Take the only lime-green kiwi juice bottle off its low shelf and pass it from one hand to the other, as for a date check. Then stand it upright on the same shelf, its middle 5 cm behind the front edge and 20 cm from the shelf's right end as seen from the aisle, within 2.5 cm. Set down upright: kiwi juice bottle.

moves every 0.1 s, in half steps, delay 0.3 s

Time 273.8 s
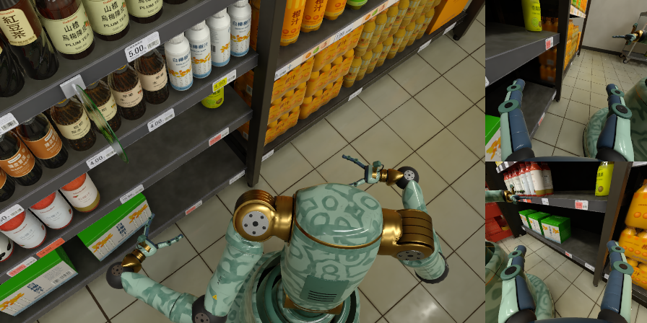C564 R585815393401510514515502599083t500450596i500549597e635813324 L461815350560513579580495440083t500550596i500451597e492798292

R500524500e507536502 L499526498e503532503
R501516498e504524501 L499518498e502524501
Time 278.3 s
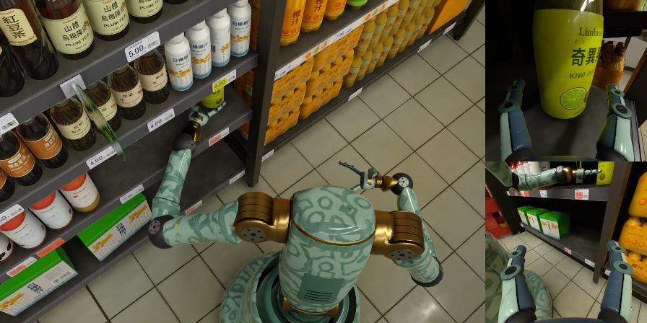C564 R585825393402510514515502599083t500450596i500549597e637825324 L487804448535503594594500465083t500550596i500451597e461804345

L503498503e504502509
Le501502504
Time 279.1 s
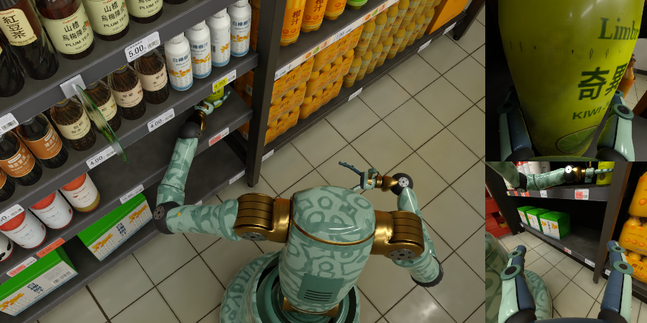C564 R585825393402510514515502599083t500450596i500549597e637825324 L490804456535503594594500465081t500546597i500455597e464806353

Lt500497500i500504500
Li500504500
Lt500497500i500504500
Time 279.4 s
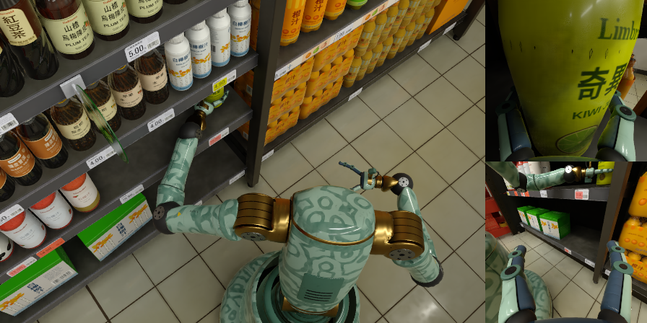C564 R585825393402510514515502599083t500450596i500549597e637825324 L490804456535503594594500465071t500541597i500460597e464806353

Lt500499500i500504500
Lt500499500i500505500
Lt500487501i500522499
Lt500473497i500540490
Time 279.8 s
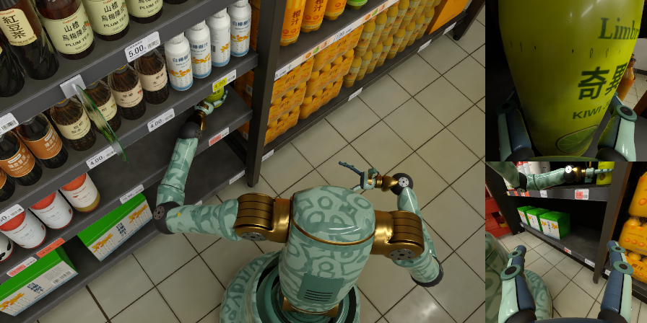C564 R585825393402510514515502599083t500451596i500549597e637825324 L490804456535503594594500465064t500538597i500463597e464806353

Lt500466493i500548482
Lt500469493
Lt500470492i500549478
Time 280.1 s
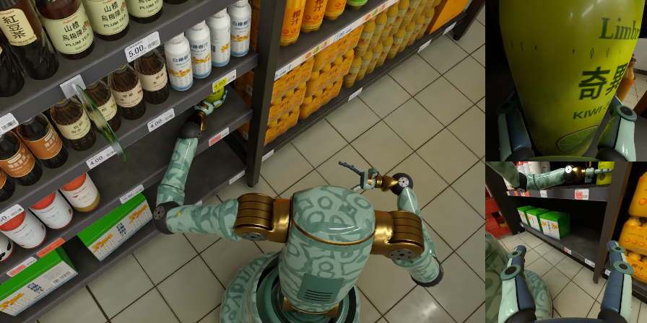C564 R585825393402510514515502599083t500450596i500549597e637825324 L490804456535503594594500465061t500537597i500465597e464806353

Li500548480
hold
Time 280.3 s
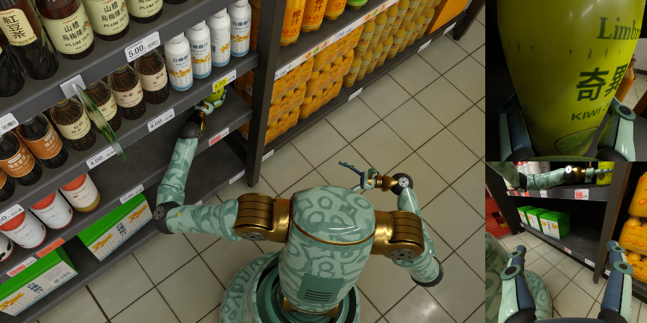C564 R585825393402510514515502599083t500450596i500549597e637825324 L490804456535503594594500465056t500533596i500465597e464806353

hold
L499490498
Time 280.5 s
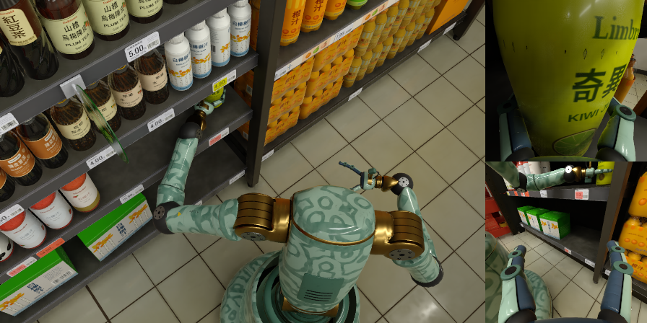C564 R585825393402510514515502599083t500450596i500549597e637825324 L490804456535503594594500465056t500532596i500465597e464806353

R498494501 L504482493498504501500
R481470507500496506500 L522482467500512500500e499504482
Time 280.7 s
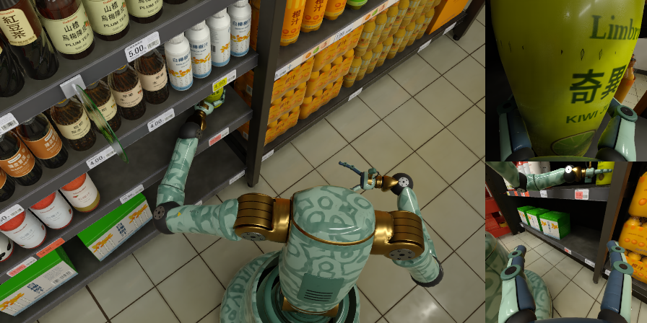C564 R585825393402510514515502599083t500450596i500549597e637825324 L490804456535503594594500465056t500532596i500465596e464806353

R466444511499490511500 L540486440500522500500e504514462
R462442512499490511500 L541486435497524497500
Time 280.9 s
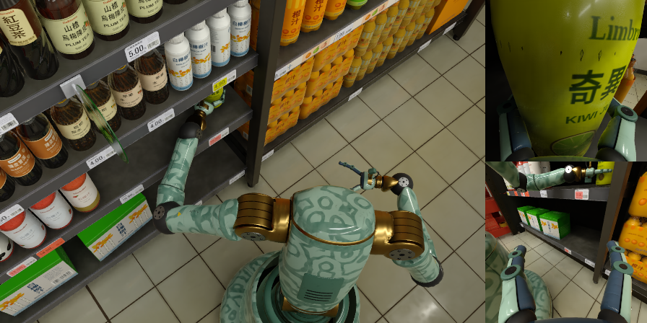C564 R585825393402510514515502599083t500450596i500549597e637825324 L490804456535504594594500465056t500532595i500465596e463806353

R466450511498490509500 L535486445492520492500
R473462509500492506500 L528486455482516486500
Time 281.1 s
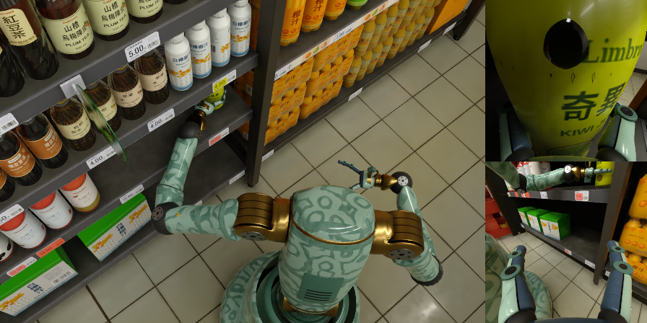C564 R583822394401508513513502599083t500450596i500549597e636825326 L492803453539504592592500461054t500532596i500467596e463806351

R477468506499494504500 L521484463476514479500
R475468507499494504500 L521484463475514478500
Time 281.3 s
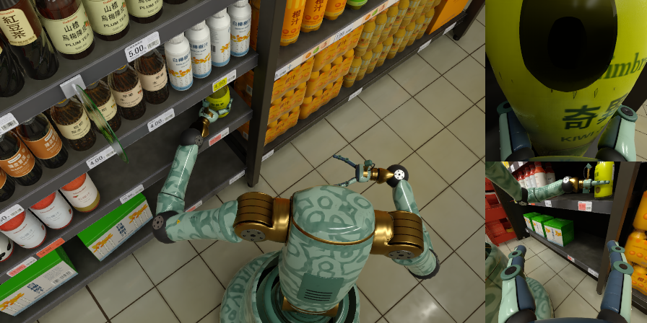C564 R578816395400504509509503600083t500450596i500549597e635826330 L497802446547504588588498453054t500532596i500467596e463807346

R469466508499492504500 L524488458475516478500
R461462510501492504500 L525492454480518478500
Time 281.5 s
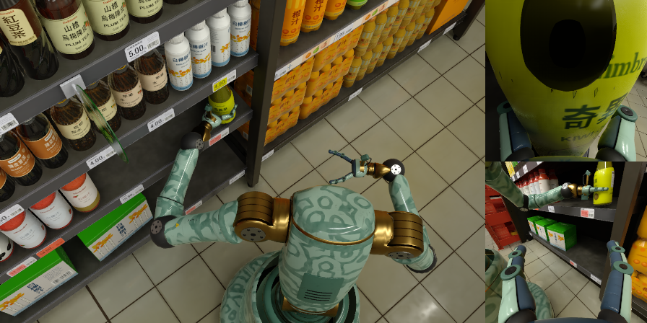C564 R575812396400502506506504600083t500450596i500549597e634826334 L500801441553507585585491448054t500532596i500467596e462805344

R457460509501492504500 L525496452485520481500
R456464507501492504500 L521510455493520487500
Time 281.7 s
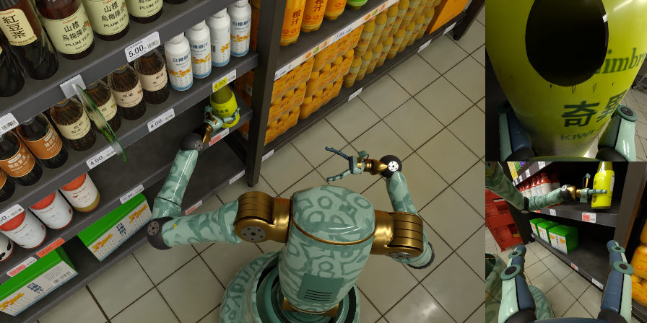C564 R572808397400500503503504600083t500450596i500549597e633826338 L502800437558510581581479445054t500532596i500467596e461804342

R456468507502492501500 L520524458500518492500
R456470505502492499500 L520526459505518495500
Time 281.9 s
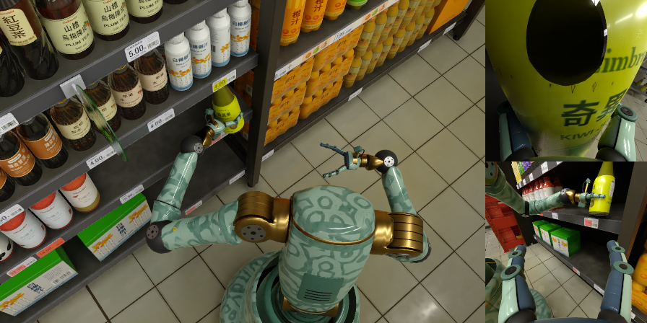C564 R568804398400499500500504600083t500450596i500549597e632827342 L505800432564511576575467442054t500532596i500467596e461804339

R453472504501494498500 L522520457510518497500
R450470505503494497500 L525506452518520504500
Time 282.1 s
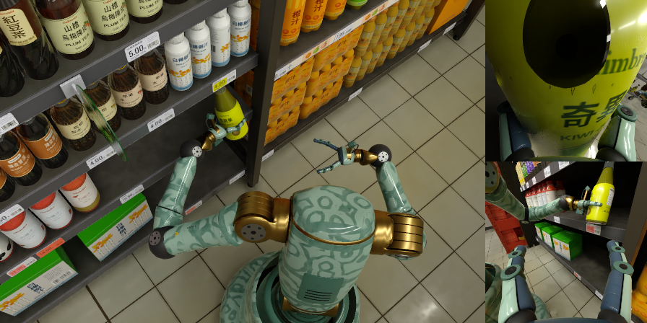C564 R563800399400498497497504600083t500450596i500549597e629827347 L507801428570510571568461438054t500532596i500467596e463807336

R446470506505494495500 L528488449523520510500
R449472503502496493500 L530470451527520516500
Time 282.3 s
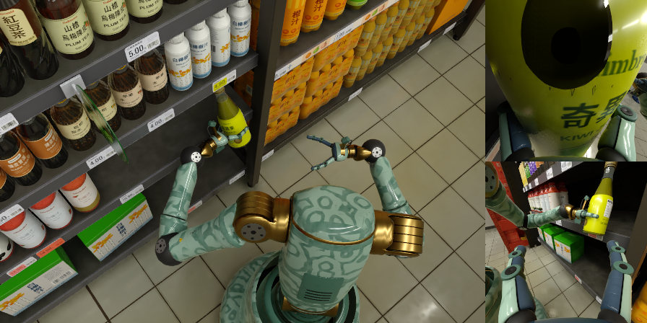C564 R558797400400498494494503600083t500450596i500549597e626826352 L510804423575507566563460433054t500532596i500467596e467812333

R455474502502498493500 L529458453527518518500
R459476502502498493500 L529456455527518518500
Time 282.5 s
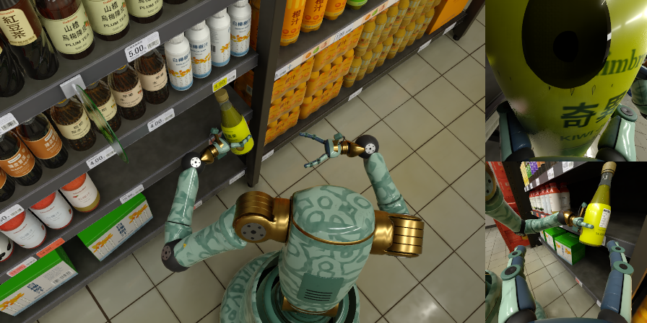C564 R553794401400499492492502600083t500450596i500549597e624826357 L512806418579503561558465426054t500532596i500467596e471815330

R461476502502498493500 L528460457525516518500
R467478500502498493500 L527468460518514514500
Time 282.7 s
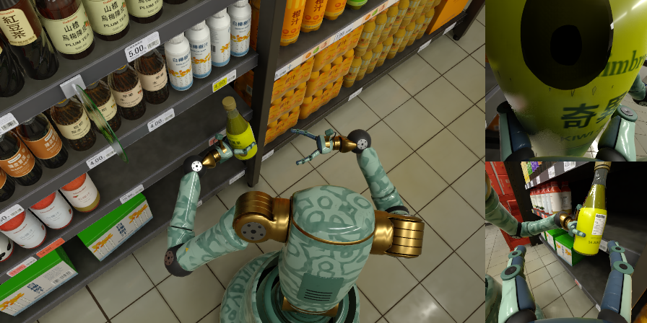C564 R547791401401502490490502599083t500450596i500549597e620824362 L515803413583502555554476419054t500532596i500467596e472815327

R473482501503498495500 L524476465511512510500
R485490500 L515486479
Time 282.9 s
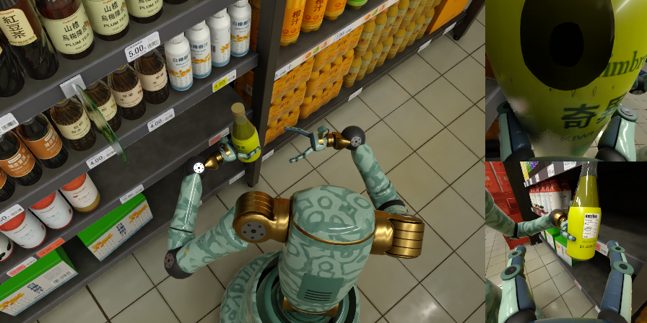C564 R542789402401505489489501599083t500450596i500549597e618823366 L518799408587502550550488414054t500532596i500467596e472815326

L504492493
hold
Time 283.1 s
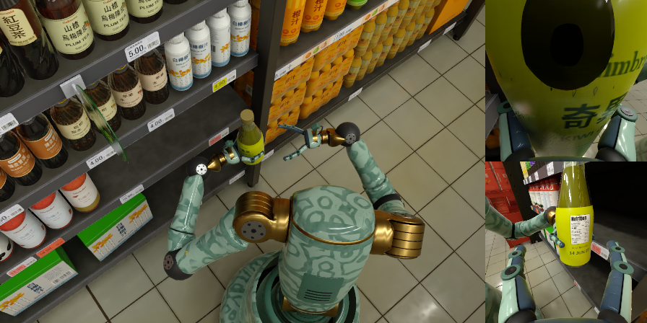C564 R538787402401507488488500599083t500450596i500549597e615821370 L521795403589503545546497411054t500532596i500467596e472814325

R501498498
L501496498
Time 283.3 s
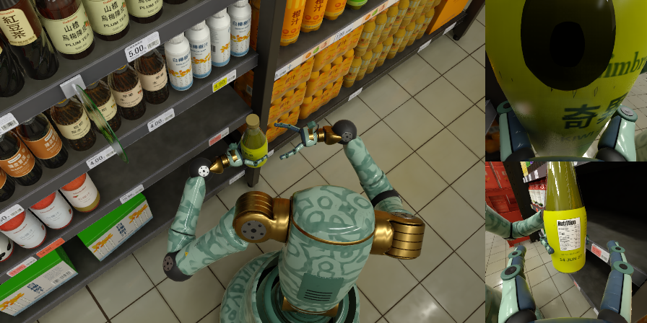C564 R536786402401508488488500599083t500450596i500549597e614820371 L523794401590504543543500410054t500532596i500467596e472814324

hold
R501496498
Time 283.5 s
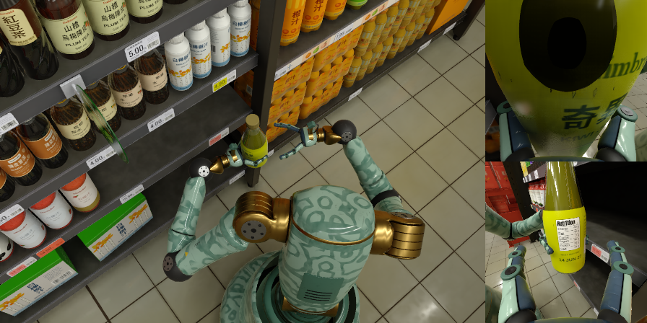C564 R536786402401508488488500599083t500450596i500549597e614820371 L523794401590503543543499410054t500532596i500467596e472814324

R503496497
hold
hold
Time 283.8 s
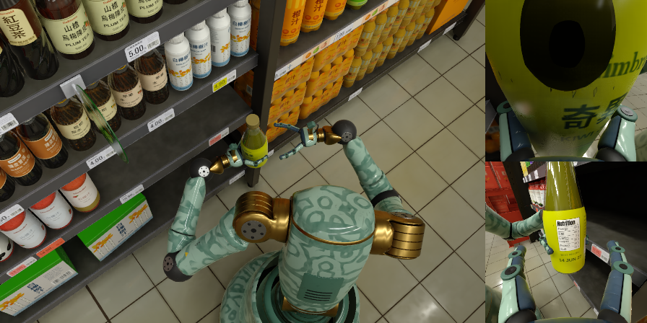C564 R536786402401508488488500599083t500450596i500549597e614820371 L523794401590503543543499410054t500532596i500467596e472814324

hold
R478502494
